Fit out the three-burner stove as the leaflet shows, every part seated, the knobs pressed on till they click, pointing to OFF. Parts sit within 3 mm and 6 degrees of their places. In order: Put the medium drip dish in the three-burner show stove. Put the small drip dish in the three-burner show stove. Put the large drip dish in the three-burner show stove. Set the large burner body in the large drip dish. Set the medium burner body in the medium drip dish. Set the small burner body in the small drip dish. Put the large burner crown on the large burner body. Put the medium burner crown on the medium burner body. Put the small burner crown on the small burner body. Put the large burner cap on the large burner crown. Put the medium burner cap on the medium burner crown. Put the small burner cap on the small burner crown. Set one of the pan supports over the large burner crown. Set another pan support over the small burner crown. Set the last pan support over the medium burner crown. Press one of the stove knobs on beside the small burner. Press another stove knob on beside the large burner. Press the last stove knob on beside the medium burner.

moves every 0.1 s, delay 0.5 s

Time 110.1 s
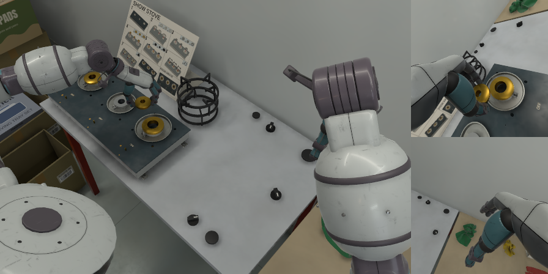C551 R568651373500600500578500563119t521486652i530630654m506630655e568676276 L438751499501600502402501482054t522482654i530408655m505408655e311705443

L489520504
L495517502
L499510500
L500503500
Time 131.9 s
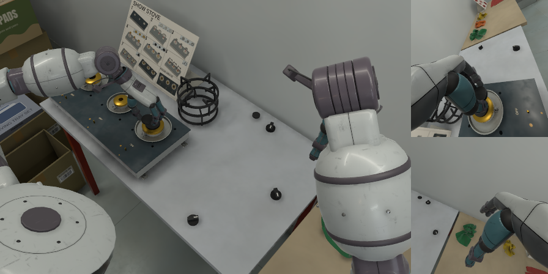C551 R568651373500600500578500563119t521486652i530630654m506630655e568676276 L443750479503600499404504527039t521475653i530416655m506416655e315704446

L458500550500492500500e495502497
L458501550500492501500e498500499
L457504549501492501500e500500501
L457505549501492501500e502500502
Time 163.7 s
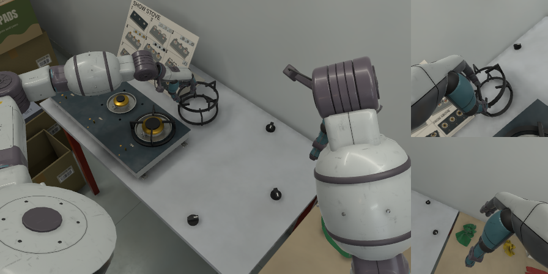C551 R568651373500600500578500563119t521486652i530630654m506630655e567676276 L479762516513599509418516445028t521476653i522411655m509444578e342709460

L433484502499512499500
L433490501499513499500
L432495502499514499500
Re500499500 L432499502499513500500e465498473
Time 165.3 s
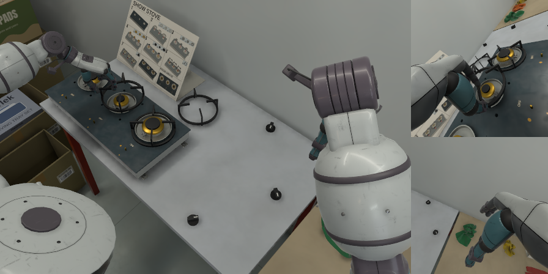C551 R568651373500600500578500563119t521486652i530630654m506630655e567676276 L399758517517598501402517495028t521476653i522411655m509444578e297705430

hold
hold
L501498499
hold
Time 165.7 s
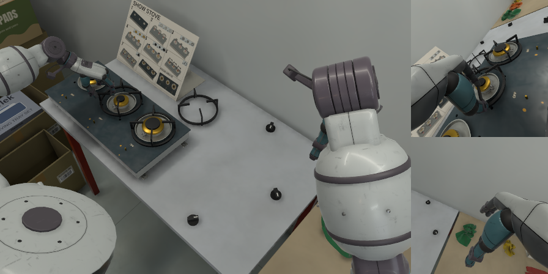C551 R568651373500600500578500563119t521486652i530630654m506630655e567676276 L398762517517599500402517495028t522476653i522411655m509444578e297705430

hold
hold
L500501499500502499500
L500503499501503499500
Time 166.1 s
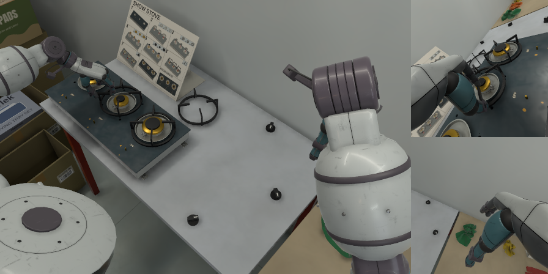C551 R568651373500600500578500563119t521486652i530630654m506630655e567676276 L398762517517599500402517495028t522476653i522411655m509444578e298705430

L500504499501503499500
L499504500
L499505500
L500505499
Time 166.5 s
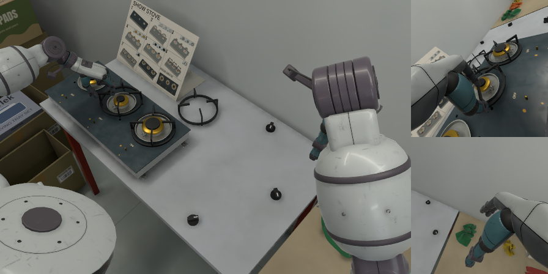C551 R568651373500600500578500563119t521486652i530630654m506630655e567676276 L398762517517599500402517495028t522476653i522411655m509444578e298705430

L500503499
hold
L500499500
hold
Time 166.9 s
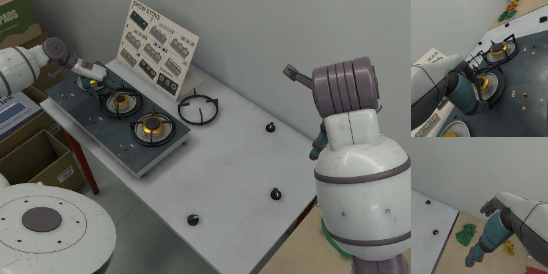C551 R568651373500600500578500563119t521486652i530630654m506630655e567676276 L398764517517599501401517498028t522476653i522411655m509444578e298705430

L500500500500500500500t501478495i503522495
Lt500492499i501507499
L500500500t500501500i500499500
hold
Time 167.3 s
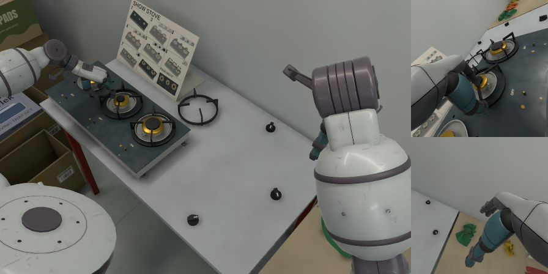C551 R568651373500600500578500563119t521486652i530630654m506630655e567676276 L398766517517599501401517498028t522476653i522411655m509444578e298705430

L500498499
L500493499t501500500i500499500
L501486500t500502500i499498500
L505478500t500506500i499493500m500501504
L512472500500499500500t499510500i499490500m500502508
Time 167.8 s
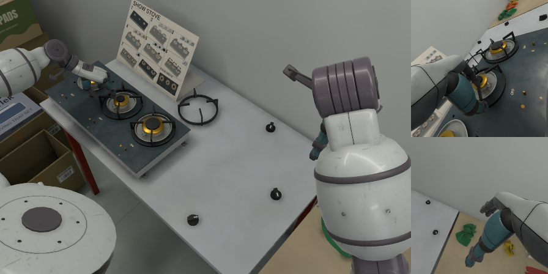C551 R568651373500600500578500563119t521486652i530630654m506630655e567676276 L398766517517599501401517498031t522478653i522409655m509444578e298705431

L530474501500498501500t499509500i500490500m500502509
L548478503500497501500t499504500m500501509
L560485504500496500500m500500506
L562490504500496500500t500499500m500499504
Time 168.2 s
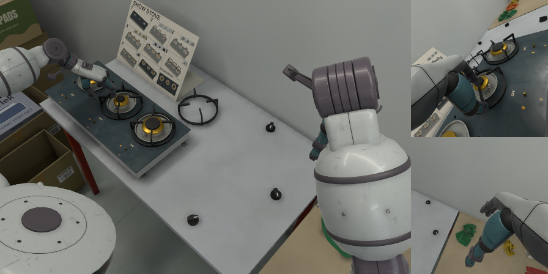C551 R568651373500600500578500563119t521486652i530630654m506630655e567676276 L399762517517599501401517498034t522480653i522407655m509444578e298705430

L562496502500496500500
L562498502501496500500
L563502502501495499500m500500501
L563506503501495499500
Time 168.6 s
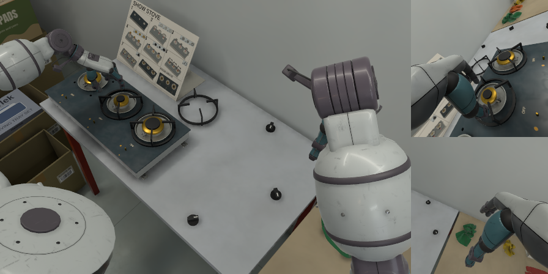C551 R568651372500600500578500563119t521486652i530630654m506630655e567676276 L413752517516599501401516495047t521489653i521397655m509447590e305704438

L562513503501496500500e539502524
L560517503501496500500e541501522
L555524503501496500500e539503519
L548533502501496500500e536507516
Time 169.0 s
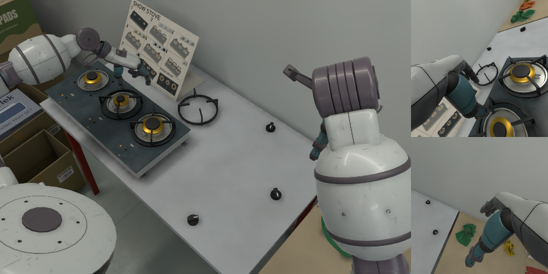C551 R568651373500600500578500563119t521486652i530630654m506630655e567676276 L438750519516599502402516489047t521488653i521396655m509446592e319706448

L535537502e527507511
L522535501501498499500
L509528501
L502521500
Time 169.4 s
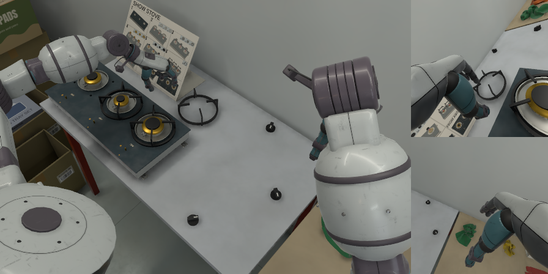C551 R568651373500600500578500563119t521486652i530630654m506630655e567676276 L463755520516599502403516483047t521488653i521396655m509446593e337707458

L500511500
hold
L500501500
hold
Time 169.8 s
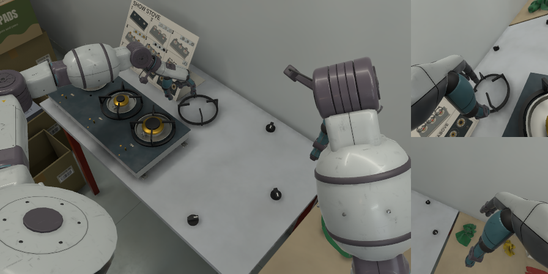C551 R568651373500600500578500563119t521486652i530630654m506630655e567676276 L477769521515599503403516480047t521488653i521396655m509446593e345710461

hold
hold
hold
L499500500
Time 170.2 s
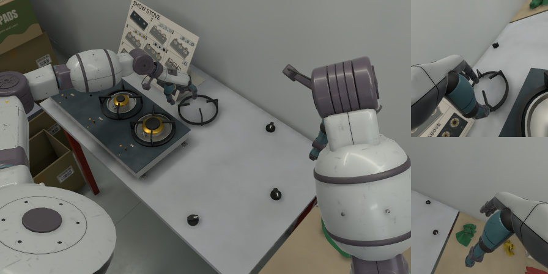C551 R568651373500600500578500563119t521486652i530630654m506630655e567676276 L477773521516599504403516480047t521488653i521396655m509446593e345711461

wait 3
L501510501t500496500i500502500
L501520501t500495500i500504500
L501524501t500495500
L501518501t500496500i500504500
L500510500t500496500i500505500
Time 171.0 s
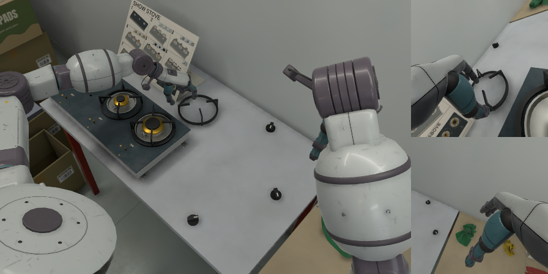C551 R568651373500600500578500563119t521486652i530630654m506630655e567676276 L477773521516599504403516480047t521488653i521396655m509446593e345711461

Lt500496500i500505500
Lt500496500i500505500
Lt500496500i501506500
Lt500496500i501506500
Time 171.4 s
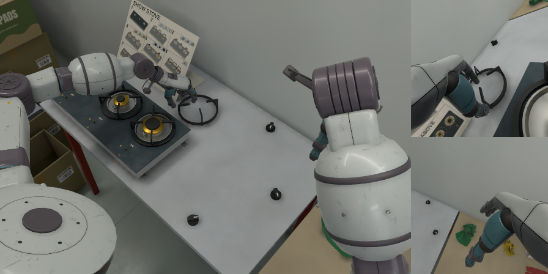C551 R568651373500600500578500563119t521486652i530630654m506630655e567676276 L477780521516599504403516480040t521483653i521400655m509446593e347713461

Lt500496500i501506500
Lt500496499i500506499
Lt501485497i502516496m500500497
Lt502475494i503526493m500501496
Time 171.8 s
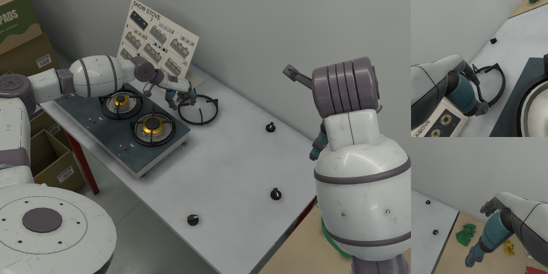C551 R568651373500600500578500563119t521486652i530630654m506630655e567676276 L477782521516599504403516480033t521479653i521406655m509446593e347713461

Lt502472494i504527493m500501496
Lt502471494i504528493m500500496
Lm500500496
L500498500m500500496
L500495500m500500496
L500491500
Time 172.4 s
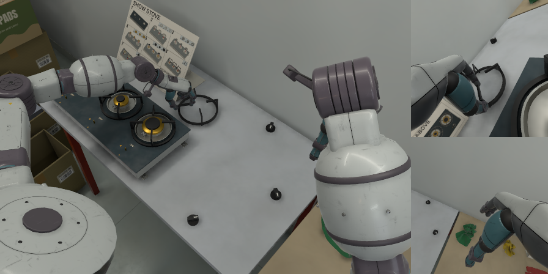C551 R568651373500600500578500563119t521486652i530630654m506630655e567676276 L477782521516599504403516480027t521476653i522410654m509446590e347713461

L500486500m500500496
L500483500
L500481500
L500486499t503472493m500499498
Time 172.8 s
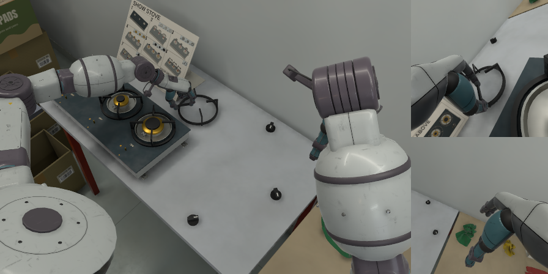C551 R568651373500600500578500563119t521486652i530630654m506630655e567676276 L477782521515599504403516480027t521476653i522410655m509446585e347713461

hold
hold
hold
hold
